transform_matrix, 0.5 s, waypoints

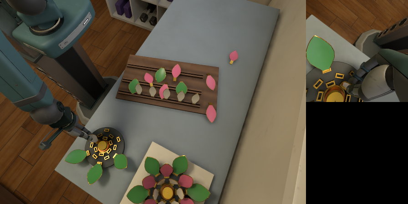R 395 -302 90, 59 -8 -80, -79 11 -60, 0, tips 17 40 124, 21 54 124, 5 55 125. Base. Camera 701 -266 710, -21 32 -92, 89 46 -4
matrix: -0.133 -0.793 0.594 0.395 -0.991 0.108 -0.078 -0.302 -0.002 -0.600 -0.800 0.090; gripper: 0.000; thumb: 0.017 0.040 0.124; index: 0.021 0.054 0.124; middle: 0.005 0.055 0.125
base: 0.000 0.000 0.000

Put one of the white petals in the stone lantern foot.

matrix: -0.134 -0.791 0.597 0.395 -0.991 0.107 -0.081 -0.303 0.000 -0.602 -0.798 0.090; gripper: 0.007; thumb: 0.017 0.034 0.124; index: 0.021 0.059 0.125; middle: 0.004 0.060 0.125
